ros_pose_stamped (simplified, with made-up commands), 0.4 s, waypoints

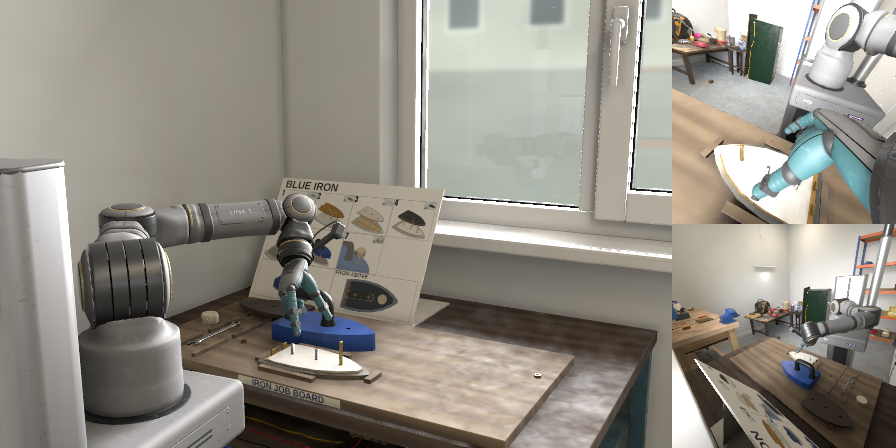R 412 -85 96, -6 -50 -87, -99 14 -1, 56, tips 13 -7 104, 13 86 105, 5 37 62. Base. Camera -642 -624 498, 89 42 -19, 42 -91 -1
pose: {position: {x: 0.4119, y: -0.0846, z: 0.0964}, orientation: {x: 0.634, y: -0.729, z: 0.173, w: 0.193}}
gripper: {position: 0.0556}
thumb: {thumb_x: 0.0125, thumb_y: -0.0071, thumb_z: 0.1042}
index: {index_x: 0.0128, index_y: 0.0855, index_z: 0.1047}
middle: {middle_x: 0.0054, middle_y: 0.0368, middle_z: 0.0621}
base: {forward: 0.0000, left: 0.0000, turn_left: 0.000}

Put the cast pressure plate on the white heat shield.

pose: {position: {x: 0.4340, y: -0.0650, z: 0.1271}, orientation: {x: 0.763, y: -0.596, z: 0.198, w: 0.153}}
gripper: {position: 0.0520}
thumb: {thumb_x: 0.0126, thumb_y: -0.0049, thumb_z: 0.1050}
index: {index_x: 0.0128, index_y: 0.0827, index_z: 0.1052}
middle: {middle_x: 0.0055, middle_y: 0.0369, middle_z: 0.0622}
base: {forward: 0.0001, left: -0.0001, turn_left: 0.000}
